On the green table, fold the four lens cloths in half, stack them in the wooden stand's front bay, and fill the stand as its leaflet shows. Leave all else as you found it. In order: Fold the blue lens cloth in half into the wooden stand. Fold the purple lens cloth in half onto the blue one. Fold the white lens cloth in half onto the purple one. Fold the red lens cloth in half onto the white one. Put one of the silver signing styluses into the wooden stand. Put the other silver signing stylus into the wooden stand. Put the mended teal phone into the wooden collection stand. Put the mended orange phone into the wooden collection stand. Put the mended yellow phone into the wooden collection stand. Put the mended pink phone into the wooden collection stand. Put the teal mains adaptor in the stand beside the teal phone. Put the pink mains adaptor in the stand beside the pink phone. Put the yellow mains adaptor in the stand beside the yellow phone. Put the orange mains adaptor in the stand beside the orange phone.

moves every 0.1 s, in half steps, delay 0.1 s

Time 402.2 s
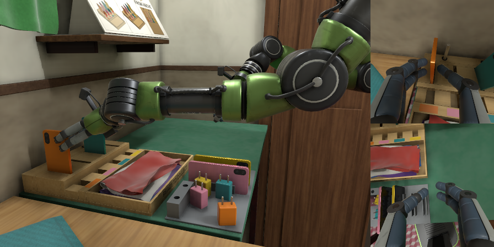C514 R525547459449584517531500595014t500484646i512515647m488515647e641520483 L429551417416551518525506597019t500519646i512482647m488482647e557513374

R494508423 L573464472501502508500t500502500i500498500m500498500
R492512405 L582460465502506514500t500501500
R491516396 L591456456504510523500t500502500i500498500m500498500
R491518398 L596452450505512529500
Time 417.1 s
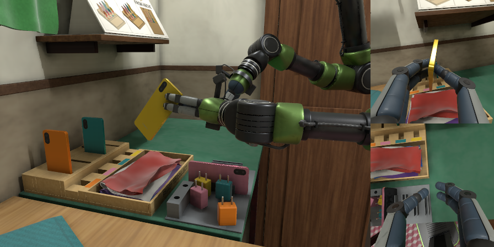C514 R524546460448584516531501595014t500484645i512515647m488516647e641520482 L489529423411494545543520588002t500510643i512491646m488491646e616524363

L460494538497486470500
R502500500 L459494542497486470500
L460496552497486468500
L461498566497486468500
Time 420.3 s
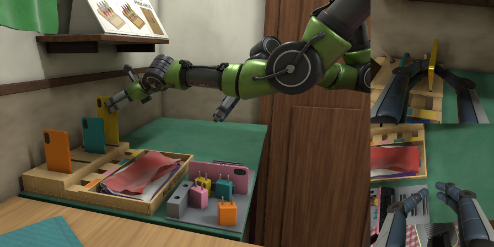C514 R525547461448584517531500595014t500484645i512515647m488516647e642519482 L441541471416550521526504596002t500510644i512491646m488491646e556507396

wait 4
L504500498500498500500
L504500498500496500500t500481491i500520489m500519491
L504502500500496502500
L504502500500494502500
L504504500500494502500
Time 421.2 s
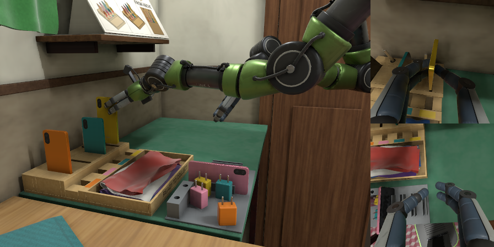C514 R525547461448584517531500595014t500484645i512515647m488516647e642519482 L441542471415550519524504597002t500511644i512492646m488491646e557507396

hold
L504500498500496502500
hold
hold
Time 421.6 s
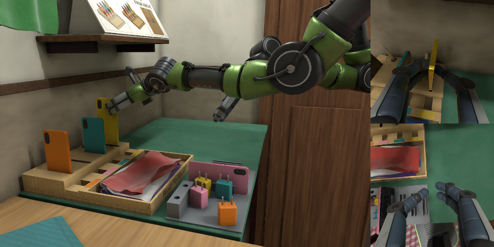C514 R525547461448584517531500595014t500484645i512515647m488516647e642519482 L441543471414549516521505598002t500511644i512492646m488491646e557507397

hold
hold
L502498498
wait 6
L502496498502502500500
hold
L502498498
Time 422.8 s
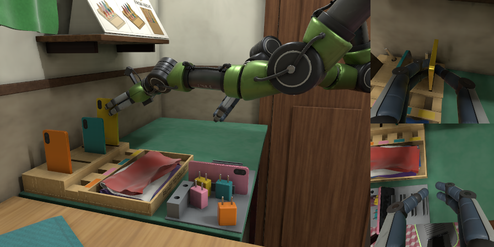C514 R525547461448584517531500595014t500484645i512515647m488516647e642519482 L441543471414549517522504598002t500511644i512492646m488491646e557507397

hold
L502500498
L502500498
L502504498
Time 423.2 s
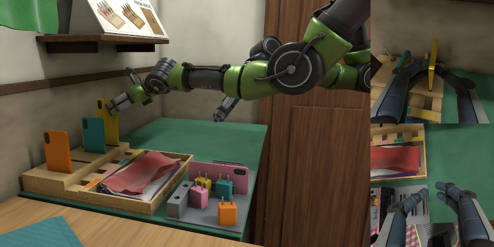C514 R525547461448584517531500595014t500484645i512515647m488516647e642519482 L441543471415549517522504597002t500511644i512492646m488491646e557507397

L502508498
L502510498
L502512498
L504512498
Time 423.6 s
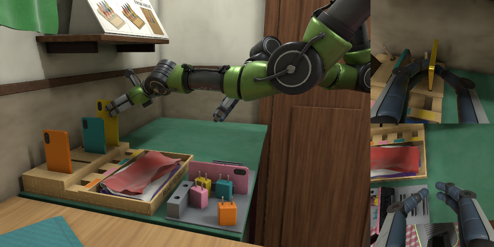C514 R525547461448584517531500595014t500484645i512515647m488516647e642519482 L441545471415549517522504597002t500511644i512492646m488491646e557507397

L504512498
L504514498
L502514498
L502512498
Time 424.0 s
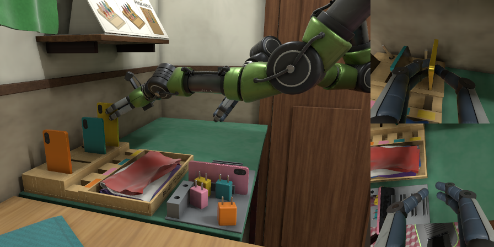C514 R525547461448584517531500595014t500484645i512515647m488516647e642519482 L442547471415549517522504597002t500511644i512492646m488491646e557507397

L502512498
L502512498
L502512498
L502512498
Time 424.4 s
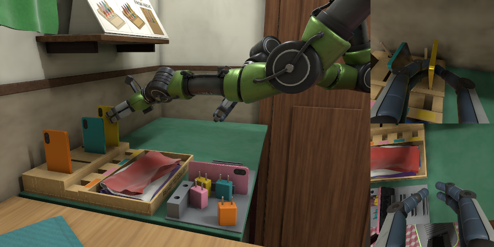C514 R525547461448584517531500595014t500484645i512515647m488516647e642519482 L441550471414549517522504597002t500511644i512492646m488491646e556507397

L502514498
L502512498
L502512498
L502512498
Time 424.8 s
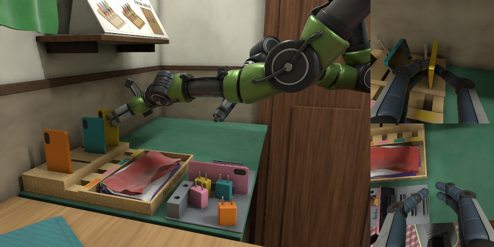C514 R525547461448584517531500595014t500484645i512515647m488516647e642519482 L441552471415549517522504597002t500511644i512492646m488491646e556506398

L502512498
L502510498
hold
hold
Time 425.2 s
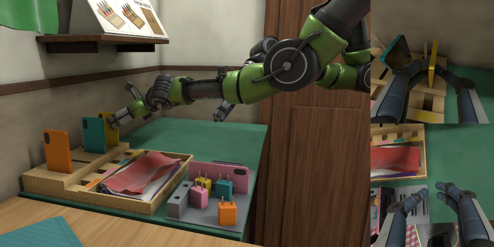C514 R525547461448584517531500595014t500484645i512515647m488516647e642519482 L441554471414549517522504597002t500511644i512492646m488491646e555506398

hold
hold
Lt500482492m500519490
hold
hold
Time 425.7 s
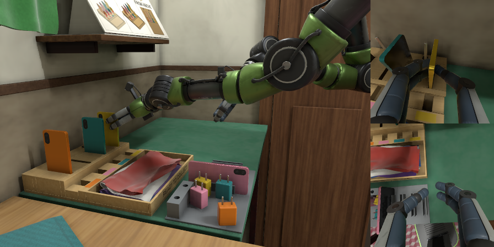C514 R525547461448584517531500595014t500484645i512515647m488516647e642519482 L441554471414549517522504597002t500511644i512492646m488491646e555506398

hold
hold
L502498498
hold
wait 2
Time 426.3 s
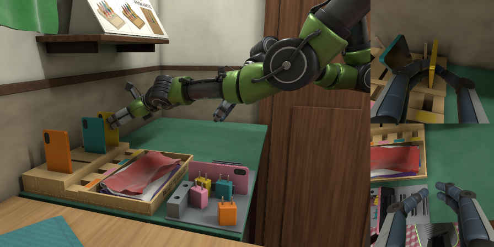C514 R525547461448584517531500595014t500484645i512515647m488516647e642519482 L441554471414549517522504597002t500511644i512492646m488492646e555506398

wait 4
Lt500485493i500516491m500515492
Lt500494498i500506498m500506498
Lt500501500i500499500m500499500
Lt500502500i500498500m500498500
Lt500503500i500497500m500497500
Lt500504500i500497500m500497500
Li500497500m500497500
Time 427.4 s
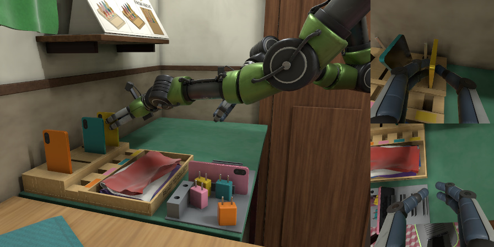C514 R525547461448584517531500595014t500484645i512515647m488516647e642519482 L441554471415549517522504597008t500514644i512489646m488489646e555506398

Lt500502500i500496500m500496500
Lt500501501i500496500
Lt500501501m500497500
hold
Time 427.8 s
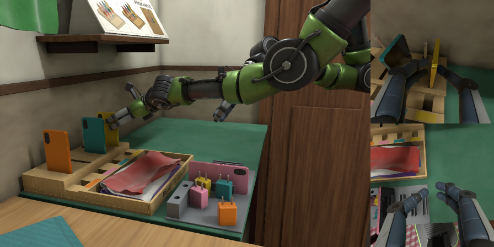C514 R525547461448584517531500595014t500484645i512515647m488516647e642519482 L441554471414549517522504597015t500517645i512485646m488485646e555506398

Lt500501500
hold
hold
L508496497
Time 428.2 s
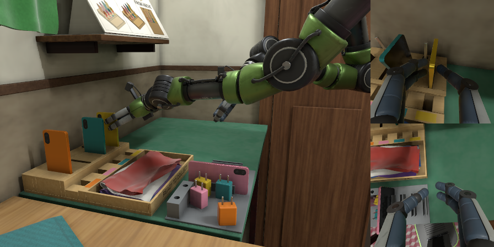C514 R525547461448584517531500595014t500484645i512515647m488516647e642519482 L441554471414549517522504597017t500518645i512484646m488484646e555506398

L517496494t500501500i500499500m500499500
L527492491
L538486486m500498500
L548480483i500499500
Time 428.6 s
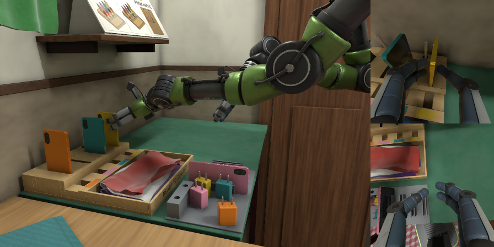C514 R525547461448584517531500595014t500484645i512515647m488516647e642519482 L444554470415549517522504597018t500518645i512483647m488483646e559509396

L554474480t500501500i500499500
L558470470502502504500
L557466456501502506500t500502500i500498500m500499500
L555464436501504510500
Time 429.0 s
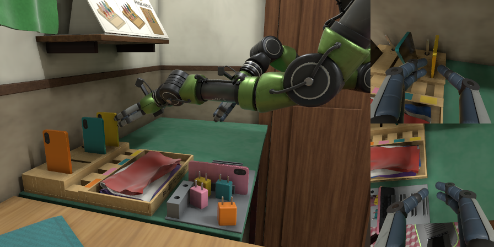C514 R525547461448584517531500595014t500484645i512515647m488516647e642519482 L452550467414548518523504597020t500519645i512482647m488482646e569515390

L553462417502506514500i500498500m500498500
L549464399502508518500
L548464387504510523500t500501500i500499500
L546464376503512526500
